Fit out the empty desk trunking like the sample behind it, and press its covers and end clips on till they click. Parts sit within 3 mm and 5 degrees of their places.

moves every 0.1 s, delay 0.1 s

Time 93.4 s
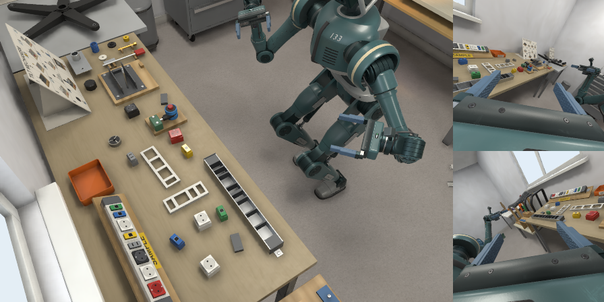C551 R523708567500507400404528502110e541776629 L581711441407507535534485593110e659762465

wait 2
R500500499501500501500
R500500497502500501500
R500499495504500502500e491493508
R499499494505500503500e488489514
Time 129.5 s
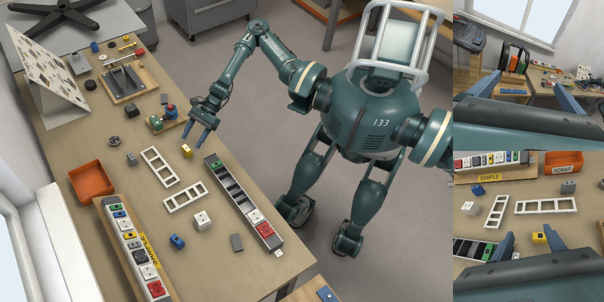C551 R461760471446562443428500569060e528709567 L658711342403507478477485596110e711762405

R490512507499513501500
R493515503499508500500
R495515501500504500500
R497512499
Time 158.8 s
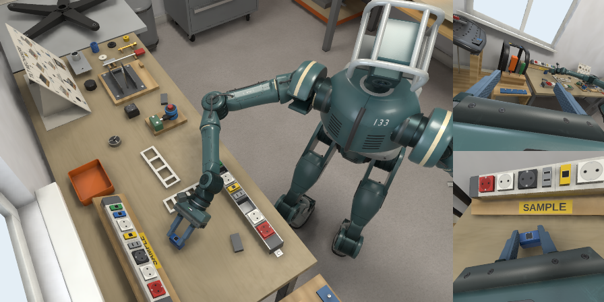C551 R456769379446555436424500565038e487728489 L658711342403507478477485596110e711762405

R504487506500496500500
R507483512500493500500
R511482518500489500500
R515483525499485500500
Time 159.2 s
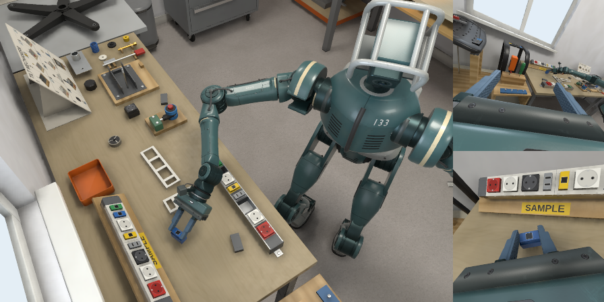C551 R459763384453555431417500556038e486725498 L658711342403507478477485596110e711762405

R518485530499482500500
R520488532500481500500
R520489532500481500500
R520490533500481500500
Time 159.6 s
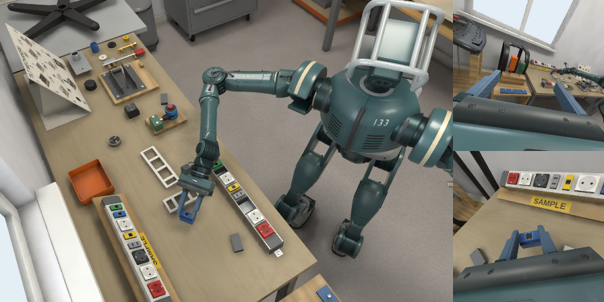C551 R467757398473555421405500532038e487719517 L658711342403507478477485596110e711762405

R520492534500480500500
R519494533500480500500
R519495533500481500500
R520496534500481500500
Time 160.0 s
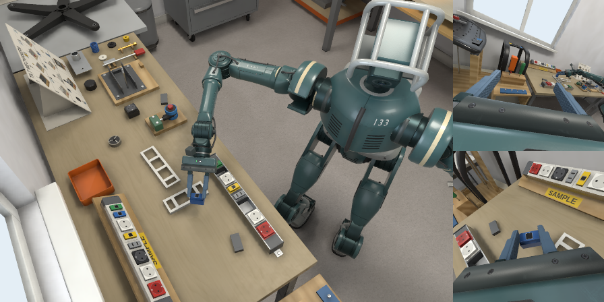C551 R476754413497555417400500503038e493715533 L658711342403507478477485596110e711762405

R520497534500480500500
R521497534500480500500
R521498535500480500500e513497520
R521502536500480500500e512499518
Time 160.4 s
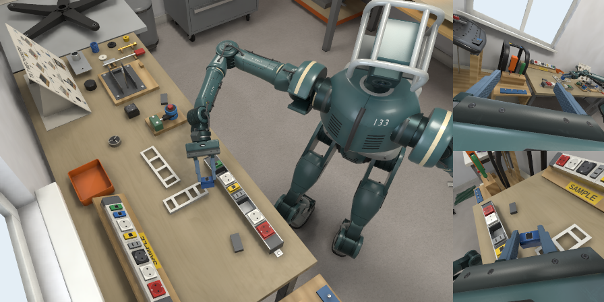C551 R484753428521555419403500474038e499712543 L658711342403507478477485596110e711762405

R520504535500481500500e511501516
R518507531500482500500
R515509527500485500500
R510508520500489499500
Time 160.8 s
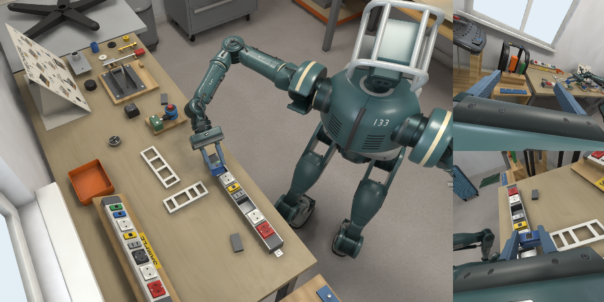C551 R491756442541555427413499450038e504712549 L658711342403507478477485596110e711762405

R506505512500493499500
R503503505
R501501502
hold
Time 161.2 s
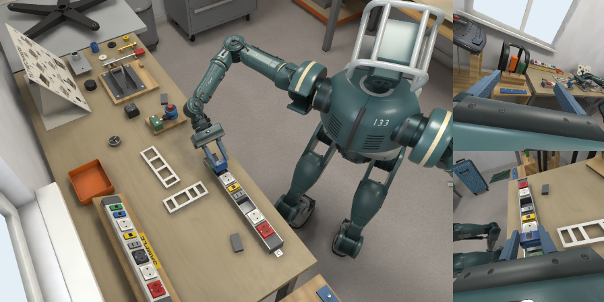C551 R493757446546554430416500445038e504712549 L658711342403507478477485596110e711762405

hold
R500503499501500500500
R500506499
R499509500501500500500
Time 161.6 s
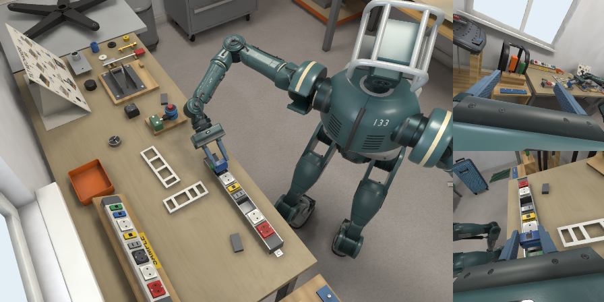C551 R493759446546555430416501445038e504712549 L658711342403507478477485596110e711762405

R499511500
R499513500
R500513500
R500515500
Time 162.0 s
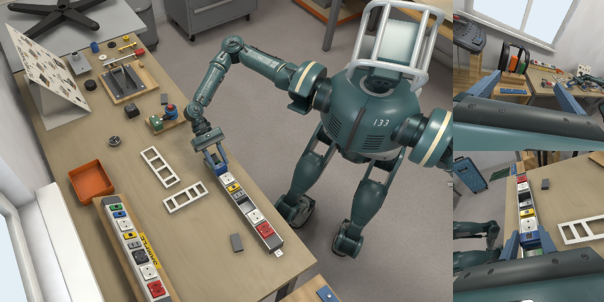C551 R493764446546555431416501445038e503712548 L658711342403507478477485596110e711762405

R500515499
R499512500
R499508500
hold
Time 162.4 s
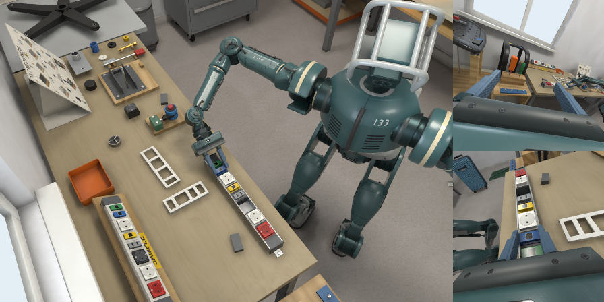C551 R493769446546555431417501445038e502713546 L658711342403507478477485596110e711762405

hold
R499501500500500500511
hold
hold
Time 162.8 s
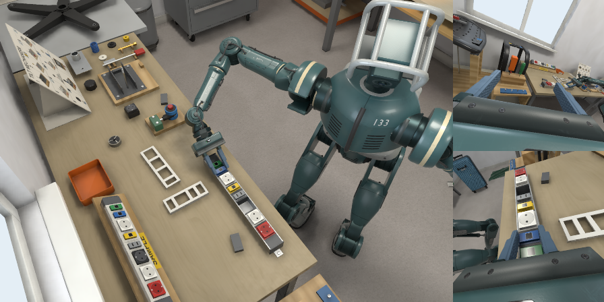C551 R493769446546555431417501445049e502713546 L658711342403507478477485596110e711762405

hold
R501499500
hold
R500499500
hold
R500498500500500500504
